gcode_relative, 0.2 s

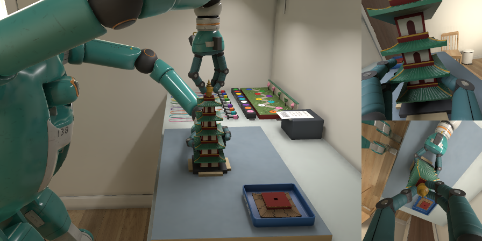R 544 -16 258, 1 0 -100, 86 52 1, 14, tips 0 -16 144, 12 14 145, -12 15 145. L 544 -10 85, -1 -100 -4, -98 2 -22, 56, tips 0 30 146, 12 -58 147, -12 -29 148. Base. Camera 459 -795 464, 1 93 -36, 100 -2 -3

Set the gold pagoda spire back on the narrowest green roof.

T1 G91 G1 X0.4 Y0.5 Z-0.1 A0.3 B0.3 C-23.1 S0.0
T2 G91 G1 X0.0 Y0.0 Z0.0 A0.0 B0.0 C0.0 S40.4
